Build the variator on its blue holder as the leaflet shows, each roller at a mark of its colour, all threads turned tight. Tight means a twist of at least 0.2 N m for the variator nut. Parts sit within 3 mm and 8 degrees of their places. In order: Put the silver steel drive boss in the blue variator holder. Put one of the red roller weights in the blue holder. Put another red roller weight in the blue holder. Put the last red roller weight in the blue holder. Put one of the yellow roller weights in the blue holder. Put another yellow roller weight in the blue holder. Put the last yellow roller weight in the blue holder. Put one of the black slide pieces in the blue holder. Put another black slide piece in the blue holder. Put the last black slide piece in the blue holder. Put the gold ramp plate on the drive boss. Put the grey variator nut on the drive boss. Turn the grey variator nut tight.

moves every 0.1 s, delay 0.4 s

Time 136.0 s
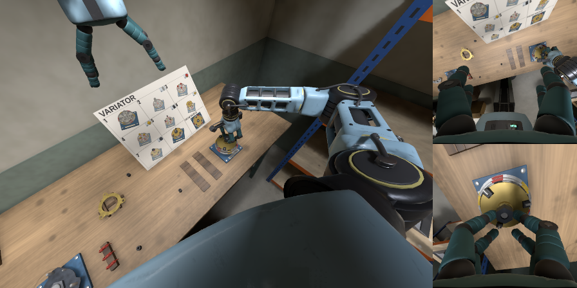C557 R515631348507600504449500586023t519480632i519520631m481519631r481482631e583564322 L453541326500600500589500545112t519566631i519434631m481434631r481566631e427501255

R497499488501576500500m500493497r500507497e499502500
R495499488501577500500r500506498
R493499489500578500500m500495498r500505498
R492499490500577500500
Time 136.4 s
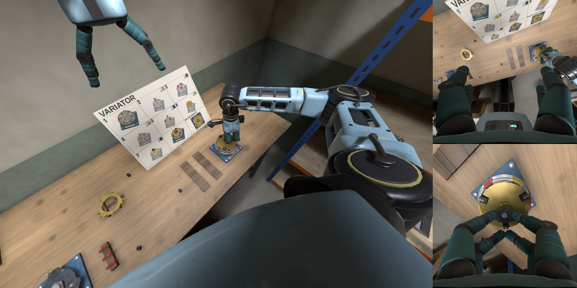C557 R516631346509600501491500600021t518481631i519518630m481507626r481494626e583565321 L453541326500600500589500545112t519566631i519434631m481434631r481566631e427502255

R490499492500577500500t500512496i500483494m500496499r500504499
R489499494501577500500i500484494m500497499r500503499
R488499496501578500500t500510497m500498499r500502499
R488499499501578500500t500509497i500485495m500499499r500501499
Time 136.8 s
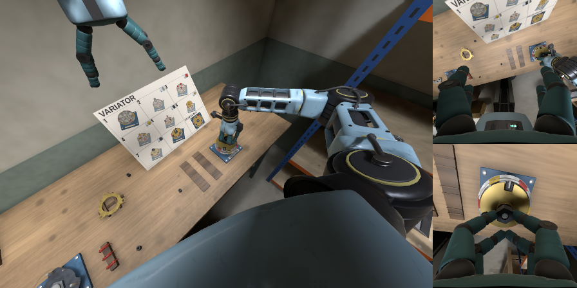C557 R515631343506600495566500575020t518482631i519518631m481507627r481494627e582566321 L453541326500600500589500545112t519566631i519434631m481434631r481566631e427502255

R488499501500578500500i500486496r500500499
R489499503500577500500t500508498i500487496m500501500r500499500
R490499505501577500500e499502500
R491499507501577500500i500486495m500499500r500501500
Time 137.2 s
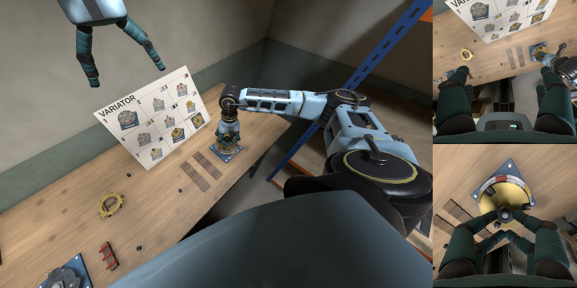C557 R511631342501600492600500503021t518482631i519519631m481507627r481494627e583567320 L453541326500600500589500545112t519566631i519434631m481434631r481566631e427502255

R493499508501577500500
R495499509501578500500t501507497i500487495m500500501r500500501
R497499510501578500500t501506498i500488496m500501501r500499501
R499499510501578500500i500489496m500502501r500498501
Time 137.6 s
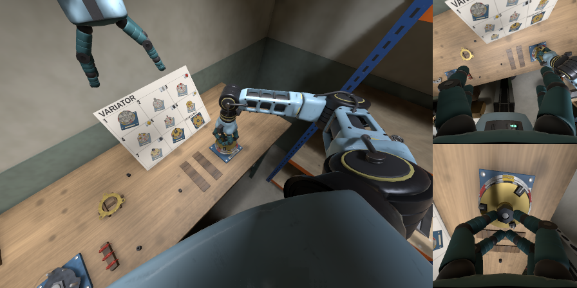C557 R508631343495600494571500429021t518482631i519519631m481508627r481493627e583569320 L453541326500600500589500545112t519566631i519434631m481434631r481566631e427501255

R502499510501577500500i500490497m500502501r500498501
R504499509501577500500t500505499m500502501r500497501
R506499508501577500500i500491497m500502500
R508499506501578500500e499503499
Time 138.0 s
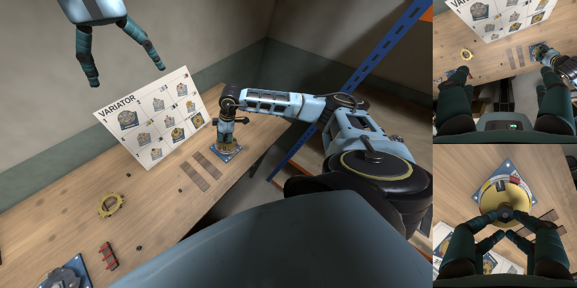C557 R507631346492600500497500400021t519482631i519519631m481508628r481492628e582570320 L453541326500600500589500545112t519566631i519434631m481434631r481566631e427502255

R509499504501578500500e500503499
R510499502501574500500m500501500e498502500
R507499501501555500500t499507498i500491497m500499500r500501500
Rt499508497i500490497r500501499
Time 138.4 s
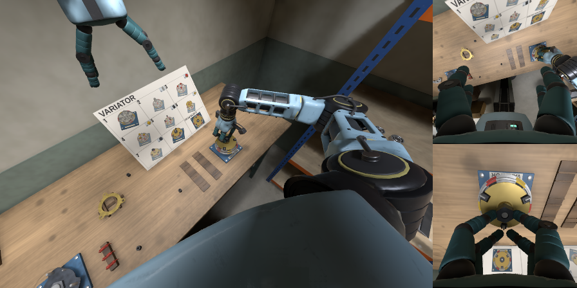C557 R508631349495600506425500433022t519481632i519519631m481510629r481490629e582571319 L452541326500600500589500545112t519566631i519434631m481434631r481566631e427502255

hold
hold
R500499499500502500500m500499499r500501499
Rt500510497i500488496m500497499r500503499
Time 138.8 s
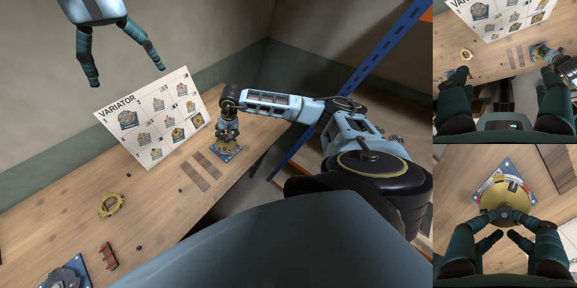C557 R511631351500600508400500499022t519481632i519519631m481511628r481490629e583572319 L453541326500600500589500545112t519566631i519434631m481434631r481566631e427502255

Rt500511496i500487495m500496498r500504498
Ri500486495r500504499
Rt500508497i500490496m500498499r500502499
R499499499500498500500t500503499i500496499m500501500r500499500
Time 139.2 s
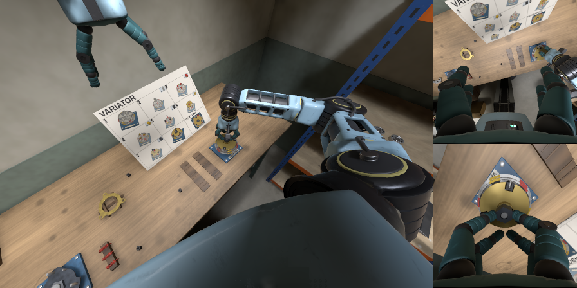C557 R511631351501600509400500507021t518481631i519518631m481510628r481491628e582572319 L452541326500600500589500545112t519566631i519434631m481434631r481566631e427502255

R499499499500495499500t500499500i500501500m500502501r500497501
R498499499500491499500t500497500i500503500m500504501r500495501
R497499499500485499500t500495500i500505500m500506501r500494501
R495499498500467500500t500494500i500507500m500512502r500488502
R492499497499447500500t500497500i500504500m500512503r500488503
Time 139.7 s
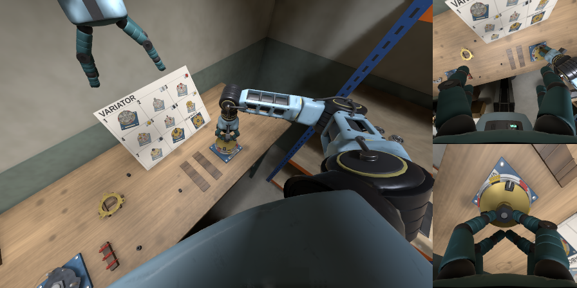C557 R511631351500600509400500506023t518480631i519519631m481508627r481492627e583572319 L453541326500600500589500545112t519566631i519434631m481434631r481566631e427502255

R491499494499431500500m500510502r500490503
R490499493500422500500m500507502r500493502
R491500490500419500500
R493500489500418500500
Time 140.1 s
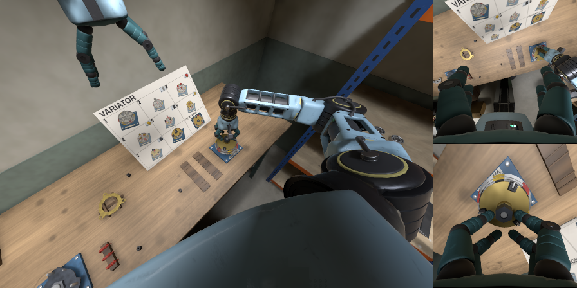C557 R511631351499600508401501486033t518474631i519524631m481516629r481485628e583572319 L453541326500600500589500545112t519566631i519434631m481434631r481566631e427502255

R495499488499418500500r500498500
R498499487499418500500
R500499487499418500500
R503499487499418501500
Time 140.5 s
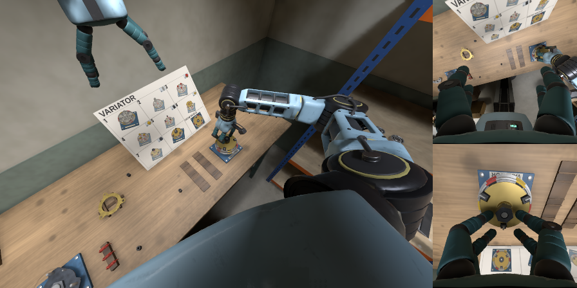C557 R508632349494600505442500419034t518474631i519525631m481524631r481476631e583571319 L453541326500600500589500545112t519566631i519434631m481434631r481566631e427501255

R505499488499418501500
R507499489499418501500e499493503
R509499492500418500500
R510499494500418500500
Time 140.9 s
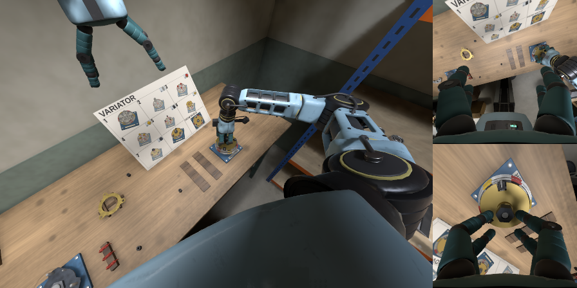C557 R507631345493600498524500403034t518474631i519525631m481524631r481475631e583570320 L453541326500600500589500545112t519566631i519434631m481434631r481566631e427502255

R511499496500418500500
R511499498499418500500
R511499501499418500500
R511499503499418500500
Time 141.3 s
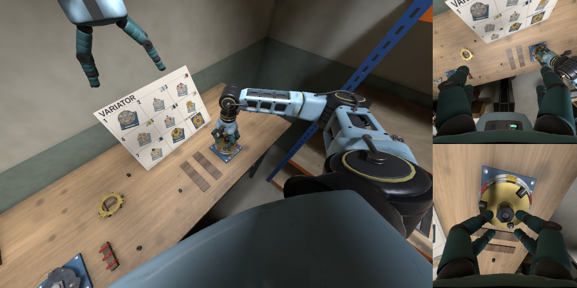C557 R510631342497600492594500465034t518474631i519525631m481525631r481475631e583568320 L453541326500600500589500545112t519566631i519434631m481434631r481566631e427502255

R509499506499418500500
R508499508500418500500
R506500509500418500500
R503499510500418500500
